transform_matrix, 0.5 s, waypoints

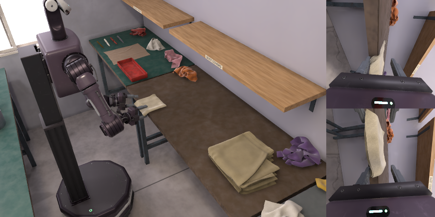R 425 -70 11, 96 23 -18, 17 4 98, 59. L 423 67 11, 95 -24 -18, 17 -4 98, 59. Base. Camera -118 -1541 1176, 33 73 -59, 89 -46 -7
right matrix: -0.232 0.172 0.957 0.425 0.973 0.041 0.229 -0.070 0.000 0.984 -0.177 0.011; gripper: 0.059
left matrix: 0.246 0.173 0.954 0.423 0.969 -0.039 -0.243 0.067 -0.004 0.984 -0.177 0.011; gripper: 0.059
base: 0.000 0.000 0.000

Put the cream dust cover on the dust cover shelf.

right matrix: -0.232 0.165 0.959 0.422 0.973 0.041 0.229 -0.070 -0.001 0.985 -0.170 0.018; gripper: 0.040
left matrix: 0.246 0.169 0.954 0.419 0.969 -0.039 -0.243 0.068 -0.004 0.985 -0.173 0.019; gripper: 0.040
